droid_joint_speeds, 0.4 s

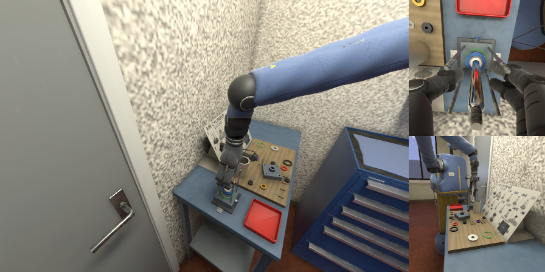R joints 122 21 -111 127 -65 19 35, 557 -2 148, -1 1 -100, -94 35 1, 42, tips 0 -33 177, 15 32 178, -15 32 178. Torso joints 634. Base. Camera 144 14 619, 81 17 -56, 20 -98 0

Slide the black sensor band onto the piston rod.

[0.29, 0.07, 0.17, -0.08, -0.14, 0.41, -0.06, 0.72, 0.000, 0.000, 0.000, 0.000, 0.000, 0.000, 0.000, 0.000, 0.000, 0.000, 0.000, 0.000, 0.000]
